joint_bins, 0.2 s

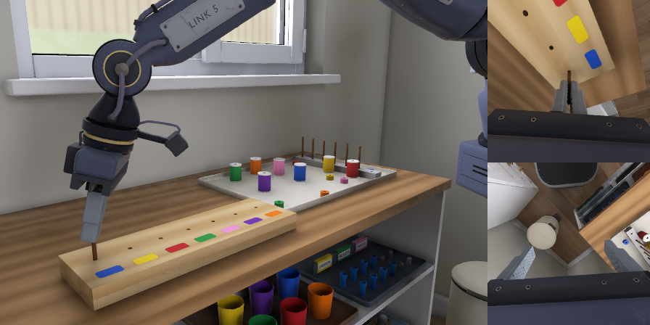R joints -45 27 -9 101 -13 64 43, 377 -10 292, 0 0 -100, 0 100 0, 110. L joints 97 48 -2 54 8 43 -10, -10 833 76, 0 26 -97, -100 -2 0, 4. Torso joints 541. Base. Camera -527 665 289, 97 -8 -23, -8 -100 0

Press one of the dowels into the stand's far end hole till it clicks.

128 129 128 127 128 128 129 255 128 136 128 124 128 124 128 0 128 128 128 128
